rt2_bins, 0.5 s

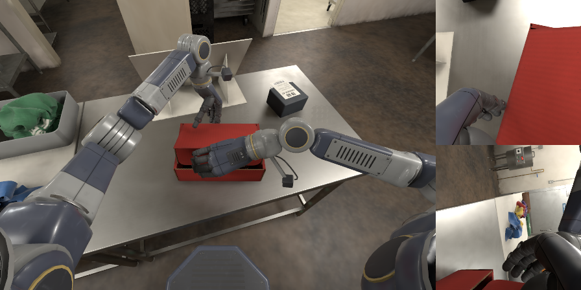R 365 25 145, 44 51 -74, -62 77 17, 42, tips 15 18 125, 21 76 125, 4 76 126, -13 76 122, -27 78 109. L 539 38 109, -55 26 -80, -57 58 58, 96, tips 15 11 124, 21 -105 124, 4 -104 126, -12 -104 122, -28 -103 103. Base. Head 0 55. Camera 106 0 605, 57 0 -82, 0 -100 0

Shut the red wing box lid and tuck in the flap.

0 134 129 134 128 128 128 106 128 127 128 128 128 128 128 128 128 128 128 128 128 128 128 128 128 128 128 128 128 0 128 128 128 129 126 128 128 128 128 128 128 128 128 128 128 128 128 128 128 128
